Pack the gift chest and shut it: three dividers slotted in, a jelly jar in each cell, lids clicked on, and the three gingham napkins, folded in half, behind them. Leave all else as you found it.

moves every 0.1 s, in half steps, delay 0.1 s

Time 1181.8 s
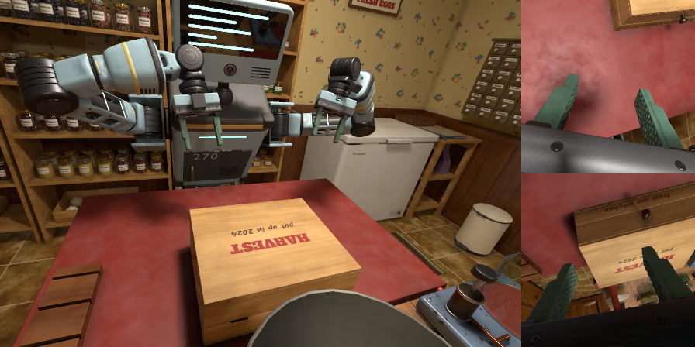C527 R471565400529584454591490539069e388535393 L555560431481588457402483508060e609559498

hold
hold
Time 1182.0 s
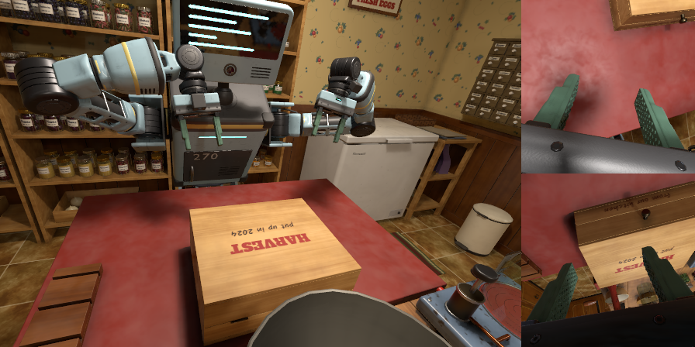C527 R471565400528584454592490539069e388535393 L555560431481588457402483508060e609559498

done
